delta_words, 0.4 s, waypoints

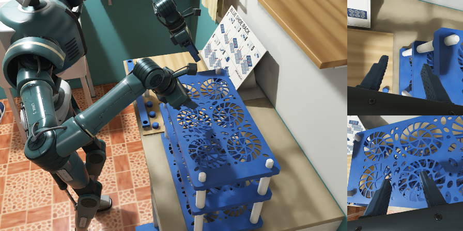R 39 679 792, 50 75 43, 42 22 -88, 47. L 77 751 1124, 52 84 -17, 3 -21 -98, 55. Base. Camera 1086, -1 69 73, 100 1 0

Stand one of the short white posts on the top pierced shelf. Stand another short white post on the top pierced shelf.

R left 38 down 11 away 151 tipnear 2 ccw 12 tipright 2 L left 61 down 45 away 91 tipaway 3 cw 16 tipright 1 close 7 B500500500
